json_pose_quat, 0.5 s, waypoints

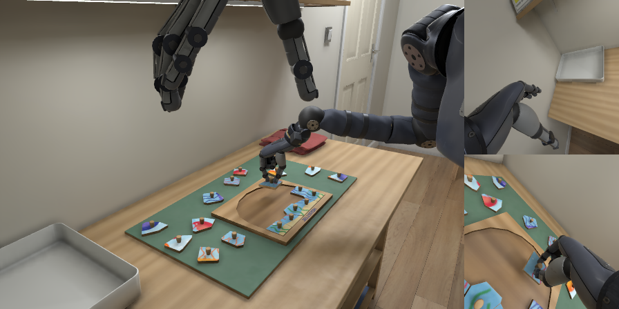R 324 -503 80, 0 0 -100, 87 -49 0, 2, tips 15 34 124, 16 57 125, 6 44 67, -9 41 60, -21 41 54. L 507 138 483, 0 0 -100, -100 0 0, 96, tips 15 12 123, 21 -106 124, 4 -106 125, -13 -107 122, -28 -104 102. Base. Camera 549 435 543, -10 -92 -37, -99 11 -1
{"right": {"position": [0.324, -0.503, 0.080], "rotation": [0.002, 0.863, 0.504, -0.001], "gripper": 0.002, "thumb": [0.015, 0.034, 0.124], "index": [0.016, 0.057, 0.125], "middle": [0.006, 0.044, 0.067], "ring": [-0.009, 0.041, 0.060], "little": [-0.021, 0.041, 0.054]}, "left": {"position": [0.507, 0.138, 0.483], "rotation": [0.000, -0.707, 0.707, 0.001], "gripper": 0.096, "thumb": [0.015, 0.012, 0.123], "index": [0.021, -0.106, 0.124], "middle": [0.004, -0.106, 0.125], "ring": [-0.013, -0.107, 0.122], "little": [-0.028, -0.104, 0.102]}, "base": [0.000, 0.000, 0.000]}

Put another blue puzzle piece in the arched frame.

{"right": {"position": [0.367, -0.385, 0.072], "rotation": [-0.001, 0.896, 0.444, 0.000], "gripper": 0.000, "thumb": [0.016, 0.040, 0.122], "index": [0.017, 0.051, 0.124], "ring": [-0.010, 0.041, 0.060], "little": [-0.021, 0.041, 0.053]}}
